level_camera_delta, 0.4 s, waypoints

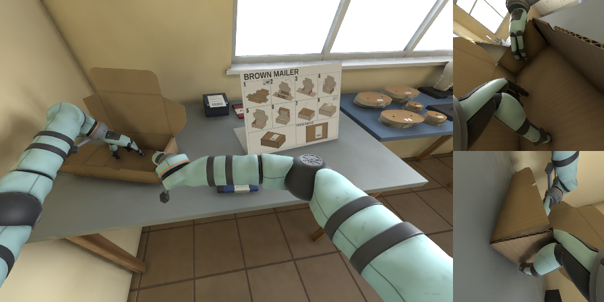R -198 431 371, 2 84 54, -82 -29 49, 21, tips 8 29 104, 17 59 104, 4 65 104. L -357 442 421, 0 100 9, -99 2 -17, 54, tips 13 7 103, 13 -82 106, 5 -37 62. Base. Head -3 30. Camera 455, 1 70 71, 100 -1 0

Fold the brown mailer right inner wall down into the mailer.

R492513505503499500504t502495500i500501501m500500501 L498519500499500498485t503498500i502507501m500501501 B500500500 E499500
